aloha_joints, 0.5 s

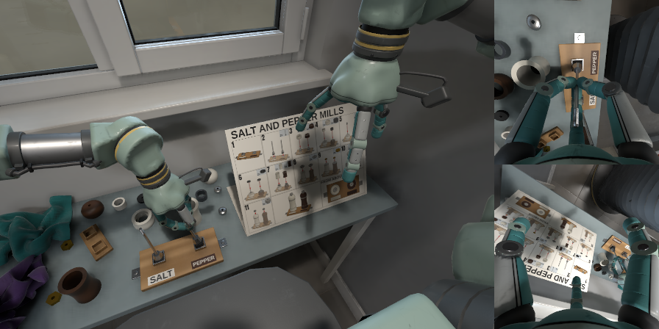R joints 120 63 -84 124 -113 139 103, 336 -303 333, 0 0 -100, 0 100 0, 142, tips 0 -82 147, 71 41 147, -71 41 147. L joints 98 19 -107 104 -96 78 -94, 421 4 105, -17 -17 -97, -86 -46 23, 1, tips 0 9 146, 7 -4 146, -7 -4 146. Torso joints 326. Base. Head -21 44. Camera 102 -31 584, 67 -26 -70, -36 -93 0
[1.710, 0.330, -1.870, 1.808, -1.680, 1.353, -1.641, 0.00, 0.000, 0.009, 0.146, 0.007, -0.004, 0.146, -0.007, -0.004, 0.146, 2.089, 1.101, -1.462, 2.161, -1.968, 2.429, 1.802, 1.00, 0.000, -0.082, 0.147, 0.071, 0.041, 0.147, -0.071, 0.041, 0.147, 0.326, 0.000, 0.000, 0.000, -0.367, 0.770]

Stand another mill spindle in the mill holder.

[1.779, 0.205, -1.928, 1.897, -1.831, 1.379, -1.402, 0.00, 0.000, -0.001, 0.141, -0.005, 0.004, 0.138, 0.005, 0.004, 0.138, 2.089, 1.103, -1.462, 2.161, -1.968, 2.429, 1.801, 1.00, 0.000, -0.082, 0.147, 0.071, 0.041, 0.147, -0.071, 0.041, 0.147, 0.326, 0.000, 0.000, 0.000, -0.367, 0.770]
